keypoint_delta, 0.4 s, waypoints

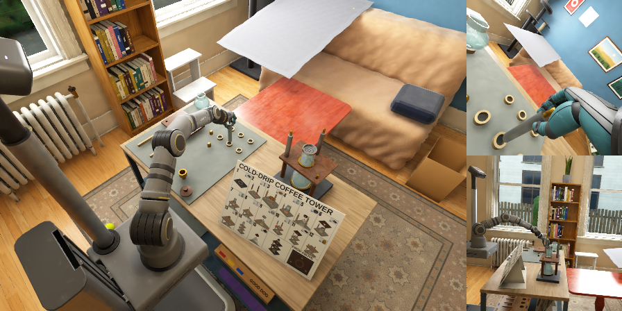R -28 911 992, 10 99 13, 60 -16 78, 13, tips 12 27 105, 18 53 105, 3 51 105. Base. Camera 1063, -1 75 66, 100 1 0

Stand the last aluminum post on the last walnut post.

R551438431509497509495501488t501515495i499489496m500496498 B500500500
